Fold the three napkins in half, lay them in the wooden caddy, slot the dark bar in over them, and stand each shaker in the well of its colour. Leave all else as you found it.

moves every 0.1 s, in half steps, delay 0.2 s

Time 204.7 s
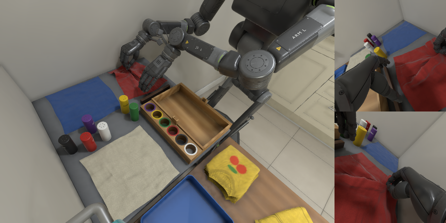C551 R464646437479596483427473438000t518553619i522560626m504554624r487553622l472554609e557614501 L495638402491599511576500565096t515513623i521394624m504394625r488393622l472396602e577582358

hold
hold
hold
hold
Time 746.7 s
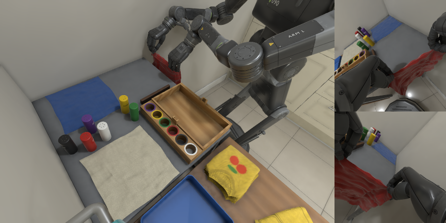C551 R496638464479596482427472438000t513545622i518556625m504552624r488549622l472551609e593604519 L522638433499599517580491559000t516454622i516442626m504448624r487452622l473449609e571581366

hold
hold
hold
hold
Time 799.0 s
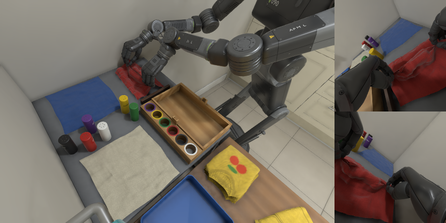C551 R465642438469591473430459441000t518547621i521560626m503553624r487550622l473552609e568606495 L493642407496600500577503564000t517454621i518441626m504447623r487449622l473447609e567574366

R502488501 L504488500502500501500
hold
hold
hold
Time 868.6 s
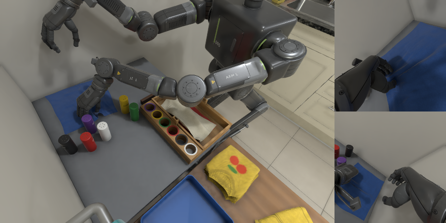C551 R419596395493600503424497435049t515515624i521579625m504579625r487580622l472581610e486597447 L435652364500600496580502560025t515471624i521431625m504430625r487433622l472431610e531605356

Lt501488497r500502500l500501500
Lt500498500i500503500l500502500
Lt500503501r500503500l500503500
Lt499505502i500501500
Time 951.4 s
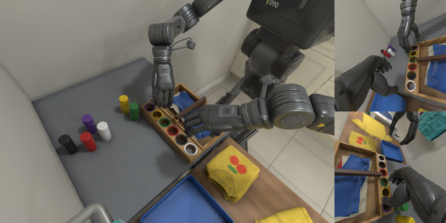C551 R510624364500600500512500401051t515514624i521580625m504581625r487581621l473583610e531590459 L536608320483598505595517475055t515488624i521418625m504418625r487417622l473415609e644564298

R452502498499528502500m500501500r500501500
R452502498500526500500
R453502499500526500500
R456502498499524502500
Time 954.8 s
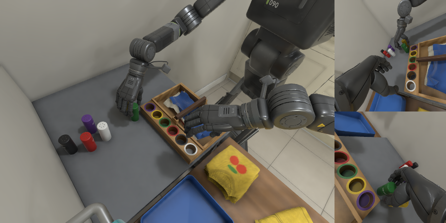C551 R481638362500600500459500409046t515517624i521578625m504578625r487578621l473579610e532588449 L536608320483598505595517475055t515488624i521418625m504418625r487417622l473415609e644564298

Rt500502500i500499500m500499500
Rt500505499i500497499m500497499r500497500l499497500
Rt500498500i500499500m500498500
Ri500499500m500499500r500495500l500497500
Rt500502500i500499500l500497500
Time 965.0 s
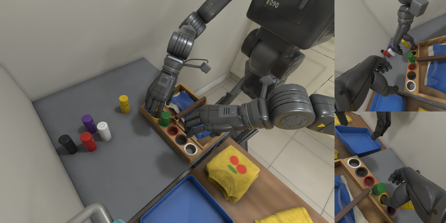C551 R508625353500600500450500413053t515513624i521581625m504581625r487582621l473584610e538594448 L537608320483598505595517475055t515488624i521418625m504418625r487417622l473415609e644564298

R451498528500502500500
R447500528
R447500528499504502500i500501500
R446500529
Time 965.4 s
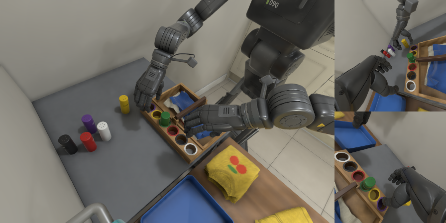C551 R498625358500600500448501414054t515512624i521581625m504582625r487582621l473584610e535592451 L536608320483598505595517475055t515488624i521418625m504418625r487417622l473415609e644564298

R447500528
R447502528500502500500
R449502527
R453502525500504500500
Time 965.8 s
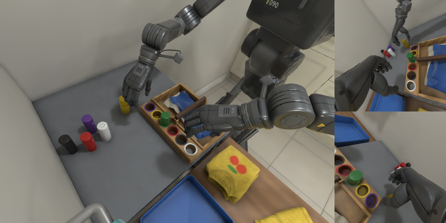C551 R487625363500600500447500415055t515512624i521582625m504582625r487582621l473584610e532590454 L536608320483598505595517475055t515488624i521418625m504418625r487417622l473415609e644564298

R457502522
R464504520
R467506519500502500500
R470510517
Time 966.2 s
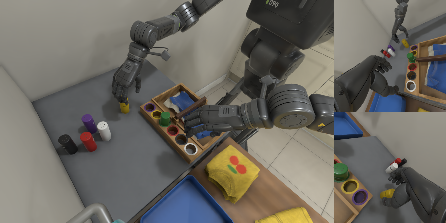C551 R477626368500600500445500416055t515512624i521582625m504582625r487582621l473584610e530587455 L536608320483598505595517475055t515488624i521418625m504418625r487417622l473415609e644564298

R474512514500504500500
R481512511
R485510509
hold
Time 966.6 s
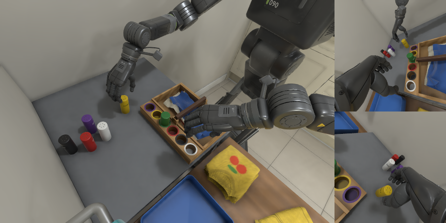C551 R471629370500600501444501417055t515512624i521582625m504582625r487582621l473584610e529586454 L536608320483598505595517475055t515488624i521418625m504418625r487417622l473415609e644564298

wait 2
R501498503
hold
R501500503
R501504503
R501510503i500499500m500499500l500499500
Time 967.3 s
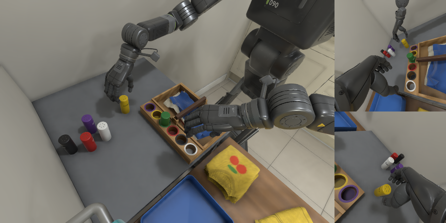C551 R470630371500600501444501417055t515512624i521582625m504582625r487582621l473584610e529586454 L536608320483598505595517475055t515488624i521418625m504418625r487417622l473415609e644564298

R501514503
R501516503t500503500r500499500
R501518503t500501500i500499500
R502520501t500502500i500499500r500498500l500499500
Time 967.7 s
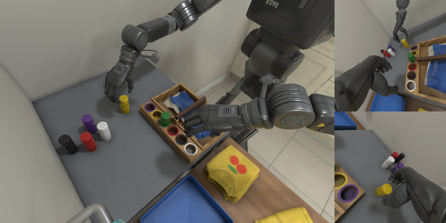C551 R470632371500600501444500417054t515512624i521582625m504581625r487582621l473584610e529586454 L536608320483598505595517475055t515488624i521418625m504418625r487417622l473415609e644564298

R502518501t500506500i500496500m500498500
R501516503t500502500i500499500m500499500
R501512503t500499500i500499500m500499500
R502506501
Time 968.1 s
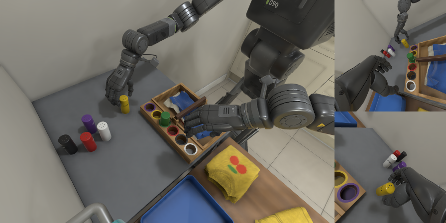C551 R470636371500600501444501417050t515515624i521580625m504581625r487581621l473583610e530587453 L536608320483598505595517475055t515488624i521418625m504418625r487417622l473415609e644564298

R502502501
hold
hold
Rt500501500r500497500l500496500
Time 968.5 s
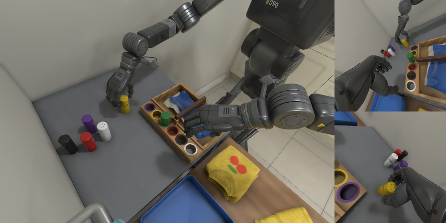C551 R470638371500600501444501417050t515514624i521579625m504580625r487580621l473582610e530587453 L536608320483598505595517475055t515488624i521418625m504418625r487417622l473415609e644564298

Rt500506500i500497500m500498500
Rt500502500i500498500r500498500l500501500
Rt500503500i500498500r500499500l500500499
Rt501508499i500495499m500497499
Rt500501500i500499500m500499500
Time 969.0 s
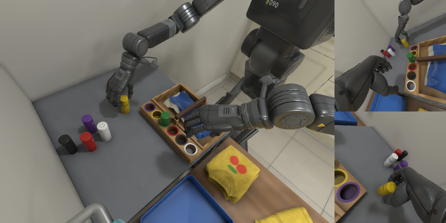C551 R470638371500600501444501417045t515518624i521577625m504578625r487578621l473581610e530587453 L536608320483598505595517475055t515488624i521418625m504418625r487417622l473415609e644564298

Rt500505500i500497500m500498500r500497500l499497500
Rt500497501i500501501m500501501
Rt500503500i500498500m500499500r500495500l500495500
Rt500500501m500498500r500498500l500497500
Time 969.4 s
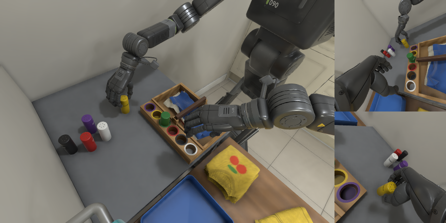C551 R470638371500600501444501417038t515522624i521574625m504576625r487576621l472578609e530587453 L536608320483598505595517475055t515488624i521418625m504418625r487417622l473415609e644564298

Rt500501500m500499500r500498500
Rt500506499i500496500m500498500
Rt500501500i500501500m500499500
Rt500505499i500498500m500498500
Rt500508498i500496499m500498499r500496500l500496500
Rt500506499i500497500
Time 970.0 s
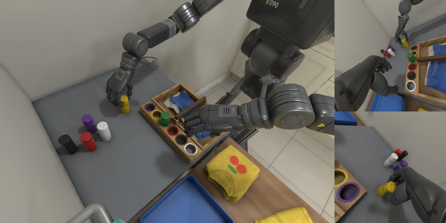C551 R469638371500600501444501417033t515525624i521572625m504574625r488572621l472574609e530587453 L536608320483598505595517475055t515488624i521418625m504418625r487417622l473415609e644564298

Ri500497500
Rt501505499i500496499m500498500
Rt501507499i500495499
hold
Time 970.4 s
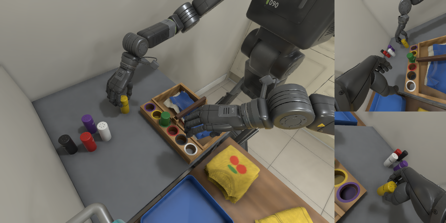C551 R469638371500600501444501417031t515527624i521572625m504573625r488568621l472571609e530587453 L536608320483598505595517475055t515488624i521418625m504418625r487417622l473415609e644564298

Rt501508498i500494499m500497499r500499500l500499500
R501496503t501509498r500498500l500498500
R501490503i499493499
R501482503
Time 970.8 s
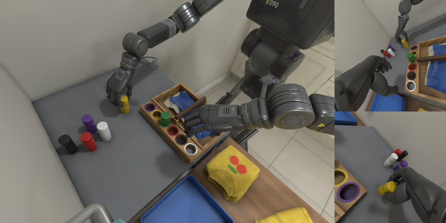C551 R470638371500600501444501417030t515527624i521572625m504573625r488568621l472570609e530587453 L536608320483598505595517475055t515488624i521418625m504418625r487417622l473415609e644564298

R503476502
R503472502t501509498
R503470502e490490508
R504468500
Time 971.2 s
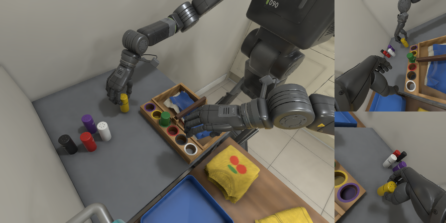C551 R470635371500600501444500417030t515527624i521571625m504573625r488566621l472569609e530587453 L536608320483598505595517475055t515488624i521418625m504418625r487417622l473415609e644564298

R511470498t501511497i500492498m501496499
R520470494500498500500t501512497 L501496503
R530472491500496500500
R539474487
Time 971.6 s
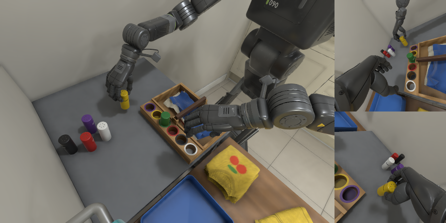C551 R471630370500600501444500417029t515527624i521571625m504572625r488566621l472569609e528586455 L536608320483598505595517475055t515488624i521418625m504418625r487417622l473415609e644564298

R543480485498496499500
R545486486498496499500
R545490486500496500500
R545492486500496500500
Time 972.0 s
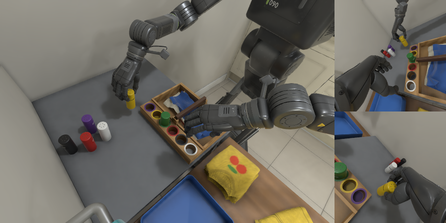C551 R478625368500600500446500416029t515527624i521571625m504572625r488566621l472569609e529587456 L536608320483598505595517475055t515488624i521418625m504418625r487417622l473415609e644564298

R546496487500496500500
R547498490
R547496490500498500500
R544496490
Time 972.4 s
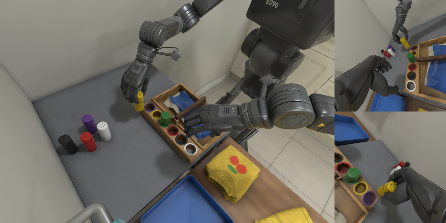C551 R487625364500600500448500415029t515527624i521571625m504572625r488566621l472569609e531589456 L536608320483598505595517475055t515488624i521418625m504418625r487417622l473415609e644564298

R541498491500498500500
R539498491500496500500
R536496492
R534498495
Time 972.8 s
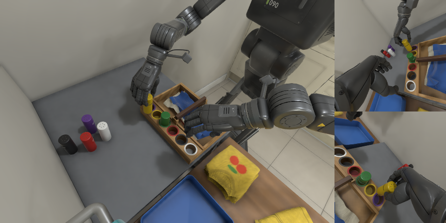C551 R496624362500600500449500414029t515527624i521571625m504572625r488566621l472569609e533592456 L536608320483598505595517475055t515488624i521418625m504418625r487417622l473415609e644564298

R528502497
R523506498498498499500
R520508499
R516508501
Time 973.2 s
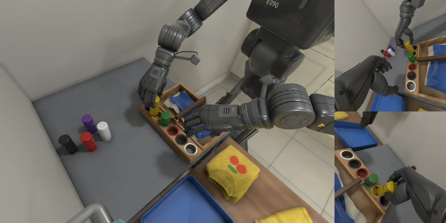C551 R502625361500600500450500413029t515527624i521571625m504572625r488566621l472569609e535594455 L536608320483598505595517475055t515488624i521418625m504418625r487417622l473415609e644564298

R509504501
hold
hold
hold
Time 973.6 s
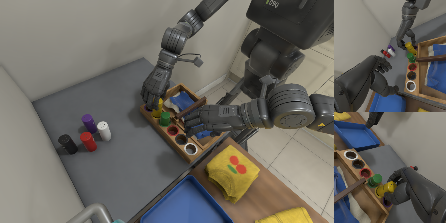C551 R505627360500600500451500413029t515527624i521571625m504572625r488566621l472569609e537595456 L536608320483598505595517475055t515488624i521418625m504418625r487417622l473415609e644564298

R502498501
hold
R503500502t502512497m500496500
hold
R501504503
R499506502
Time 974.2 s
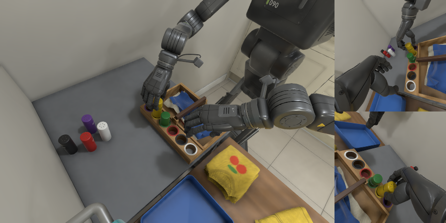C551 R505627360500600500451500413029t515527624i521571625m504572625r488566621l472569609e537595455 L536608320483598505595517475055t515488624i521418625m504418625r487417622l473415609e644564298

R501510503
R501508503
R501504503
R501500503
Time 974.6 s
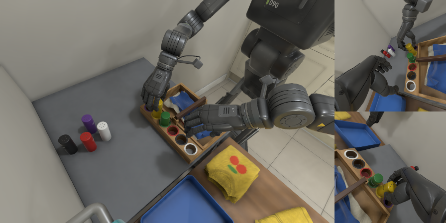C551 R505628360500600500451500413029t516527624i521571625m504572626r488566621l472569609e537595455 L536608320483598505595517475055t515488624i521418625m504418625r487417622l473415609e644564298

hold
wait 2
R501502503
R501508503
R501512503
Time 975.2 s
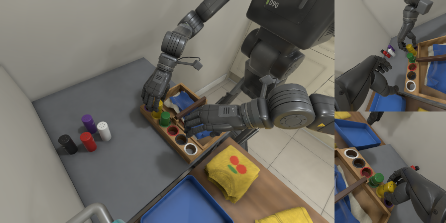C551 R505629360500600500451500413029t516527624i521571625m504572626r488566621l472569609e537596456 L536608320483598505595517475055t515488624i521418625m504418625r487417622l473415609e644564298

R501514503
R501514503
R502514501
R502512501
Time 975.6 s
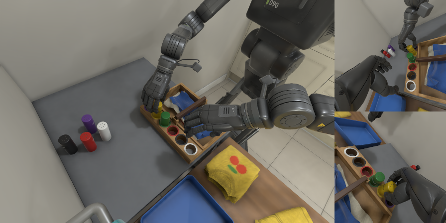C551 R505632360500600500451500413029t516527624i521571625m504572626r488566621l472569609e538596456 L536608320483598505595517475055t515488624i521418625m504418625r487417622l473415609e644564298

R501510503
R501508503
R501506503
hold
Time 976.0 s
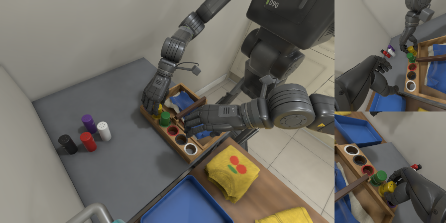C551 R505635360500600500451500413029t516527624i521571625m504572626r488566621l472569609e539597456 L536608320483598505595517475055t515488624i521418625m504418625r487417622l473415609e644564298

hold
Rt500509498i499494499m500497499
R501498503t500503500i500498500m500499500
Rt500499500i500501500m500501500r500501500l500501500
Rt500499500i500501500m500502500r500502500l500502500
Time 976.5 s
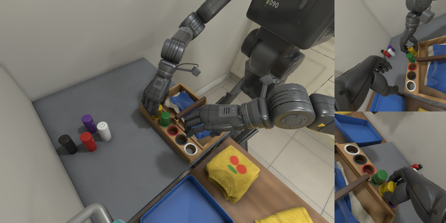C551 R505636360500600500451500413029t516527624i521571625m504572625r488566621l472569609e539597456 L536608320483598505595517475055t515488624i521418625m504418625r487417622l473415609e644564298

Rt500499500i500502500m500502500r500502500
Ri500501500
Rt500498500i500502500m500502500r500502500l500502500
Rt500497500i500503500r500503500l500504500
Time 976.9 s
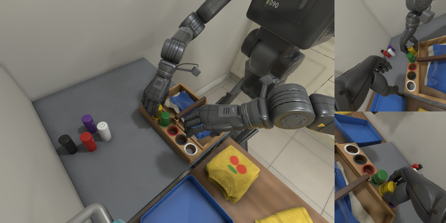C551 R505636360500600500451500413033t516525624i521573625m504574626r488568621l472570609e539597456 L536608320483598505595517475055t515488624i521418625m504418625r487417622l473415609e644564298

Rt500495500i500501500r500505500l500505500
Rr500506500l500505500
Rt499497500l500504500
Rt499498500
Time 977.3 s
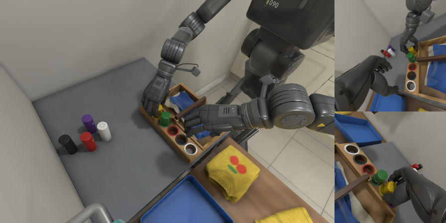C551 R505636360500600500451500413039t516521624i521575625m504576626r488572621l473575609e539597456 L536608320483598505595517475055t515488624i521418625m504418625r487417622l473415609e644564298

Rt499497500i500502500m500501500r500502500l500502500
R501496503t500496500i500503500m500502500r500503500l500503500
Rt500497500
hold
hold
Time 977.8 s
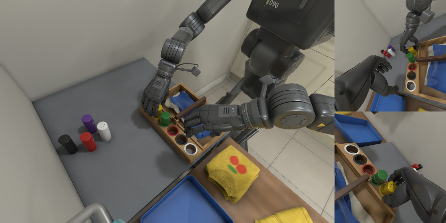C551 R505636360500600500451500413045t515517624i521577625m504577626r487578621l473580609e539597456 L536608320483598505595517475055t515488624i521418625m504418625r487417622l473415609e644564298

hold
R501490503m500501500
R501480503t500499500i500501500r500501500l500501500
R502470501
R501468503t500498500i500502500m500501500r500502500l500501500
R499464502502498501500l500501500
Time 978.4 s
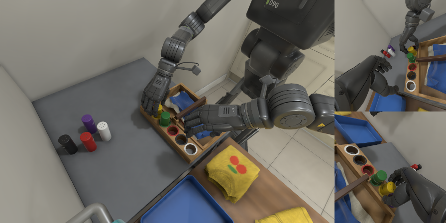C551 R505634360500600500451500413047t515516624i521578625m504578626r487579621l473581609e539597456 L536608320483598505595517475055t515488624i521418625m504418625r487417622l473415609e644564298

R496462500502496501500t500498500i500502500m500502500l500502500
R487458494501490506500r500501500
R479458489504484509500
R473462487505480510500
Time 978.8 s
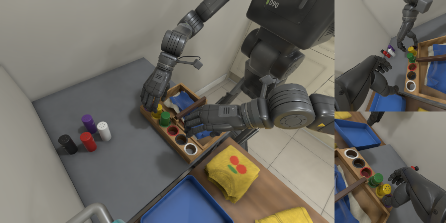C551 R504627360499600501452500412050t515514624i521580625m504580626r487580621l473582609e537595455 L536608320483598505595517475055t515488624i521418625m504418625r487417622l473415609e644564298

R469466485505478510500
R468470484504478512500
R468472484504478512500t500499500m500501500r500501500
R469476485502480511500
